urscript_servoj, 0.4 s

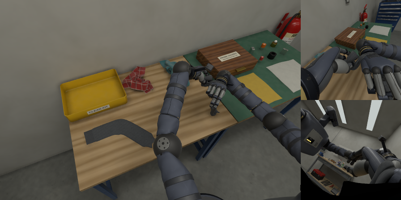R joints 57 27 -39 57 154 -107 -75, 504 -130 237, -51 77 -39, -20 34 92, 10, tips 15 35 124, 23 59 125, 6 59 125, -10 40 66, -22 39 60. L joints 88 -6 -68 38 100 -63 4, 635 -176 233, -33 -37 -86, -71 71 -3, 0, tips 24 -55 118, 23 -94 127, 5 -41 122, -10 -43 56, -22 -42 51. Torso joints 651. Base. Camera 233 301 875, 54 -24 -81, -43 -90 -1
servoj([1.0025, 0.4627, -0.6790, 0.9873, 2.6894, -1.8627, -1.3077]) # right
rq_move(229) # right
set_thumb([0.015, 0.035, 0.124]) # right
set_index([0.023, 0.059, 0.125]) # right
set_middle([0.006, 0.059, 0.125]) # right
set_ring([-0.010, 0.040, 0.066]) # right
set_little([-0.022, 0.039, 0.060]) # right
servoj([1.5442, -0.1093, -1.1829, 0.6712, 1.7399, -1.1080, 0.0617]) # left
rq_move(255) # left
set_thumb([0.024, -0.055, 0.118]) # left
set_index([0.023, -0.094, 0.127]) # left
set_middle([0.005, -0.041, 0.122]) # left
set_ring([-0.010, -0.043, 0.056]) # left
set_little([-0.022, -0.042, 0.051]) # left
set_torso([0.651])
set_base([0.000, 0.000, 0.0000])

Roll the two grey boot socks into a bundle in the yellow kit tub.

servoj([0.9322, 0.5756, -0.6630, 1.2471, 2.6748, -1.7464, -1.2607]) # right
set_thumb([0.015, 0.035, 0.125]) # right
set_index([0.023, 0.060, 0.126]) # right
set_middle([0.006, 0.060, 0.125]) # right
set_ring([-0.011, 0.040, 0.066]) # right
set_little([-0.021, 0.038, 0.059]) # right
servoj([1.5333, 0.0242, -1.2614, 0.9820, 1.7308, -1.0453, 0.2583]) # left
set_thumb([0.017, -0.053, 0.119]) # left
set_middle([0.005, -0.040, 0.121]) # left
set_little([-0.021, -0.042, 0.051]) # left
